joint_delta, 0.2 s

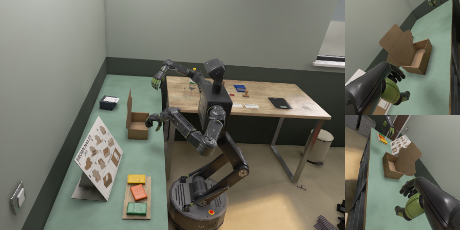R joints 6 82 16 98 119 -79 -45, 403 -407 199, 11 14 -98, 56 81 18, 36, tips 15 21 124, 21 72 125, 4 72 125, -13 73 121, -28 75 110. L joints 83 71 -69 124 88 -56 10, 434 185 188, 13 -12 -98, -70 69 -18, 36, tips 15 -21 124, 21 -72 125, 4 -73 125, -13 -73 121, -28 -75 109. Torso joints 402. Base. Camera 473 1632 1130, -9 -86 -50, -99 5 9

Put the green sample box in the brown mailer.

R499499501491500495492499t500500500r500499500l500500500 L503493499501494496510501t500501500i500501500m500500500r500500501l500500500 B499550504
